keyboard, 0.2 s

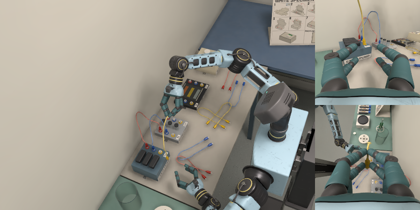R -106 1192 919, -27 71 -65, -92 0 38, 0, tips 19 -7 132, 19 8 132, -19 11 131, -19 -12 130. L -81 1503 795, -55 -3 83, 83 -2 55, 42, tips 18 29 131, 19 -30 131, -19 -30 131, -19 30 131. Base. Camera 1615, -10 77 63, 99 13 0

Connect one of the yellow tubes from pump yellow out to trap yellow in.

L> a25 r4 w24 i6 q3 l1 x11 thumb 0 2 0 index 0 -2 0 middle 0 -3 0 ring 0 2 0
